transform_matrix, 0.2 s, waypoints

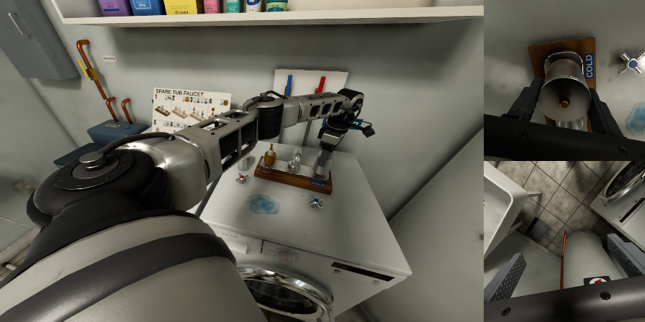R 358 -310 420, 0 0 -100, 0 100 0, 110. L 614 280 117, 0 0 -100, -97 -24 0, 57. Base. Head 55 38. Camera 90 71 475, 46 64 -61, 82 -58 0
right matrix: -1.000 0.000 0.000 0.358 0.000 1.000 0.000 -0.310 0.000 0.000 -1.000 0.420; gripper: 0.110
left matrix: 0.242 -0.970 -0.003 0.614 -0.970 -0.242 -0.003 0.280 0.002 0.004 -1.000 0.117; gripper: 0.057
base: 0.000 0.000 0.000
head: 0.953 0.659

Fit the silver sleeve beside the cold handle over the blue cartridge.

left matrix: 0.242 -0.970 -0.003 0.614 -0.970 -0.242 -0.003 0.280 0.002 0.004 -1.000 0.105; gripper: 0.047
